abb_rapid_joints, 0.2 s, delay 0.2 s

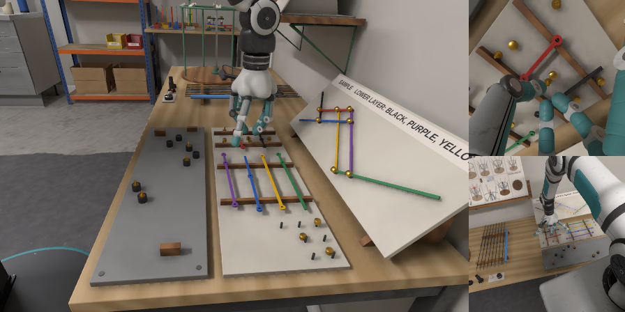R joints 0 64 79 0 37 20, 672 -1 39, 0 0 -100, 94 -34 0, 12, tips 0 -14 146, 112 -36 130, 8 11 146, -8 11 146, -112 -36 129. Torso joints 734. Camera 425 -589 320, 29 82 -49, 95 -31 4
MoveAbsJ [0.1,64.2,78.7,-0.2,36.9,20.2], vmax, fine, tool0;
g_MoveTo 12.0;
Set_thumb [0.0,-14.3,146.4];
Set_index [111.7,-36.3,130.3];
Set_middle [8.4,11.1,146.4];
Set_ring [-8.4,11.0,146.4];
Set_little [-112.4,-36.3,129.3];
Set_torso [733.8];

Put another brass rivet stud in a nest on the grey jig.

MoveAbsJ [0.0,66.2,77.4,-0.2,36.2,20.3], vmax, fine, tool0;
g_MoveTo 12.3;
Set_thumb [0.0,-14.5,146.3];
Set_index [112.9,-36.6,128.6];
Set_middle [8.4,11.3,146.4];
Set_ring [-8.5,11.3,146.6];
Set_little [-112.5,-36.3,129.2];
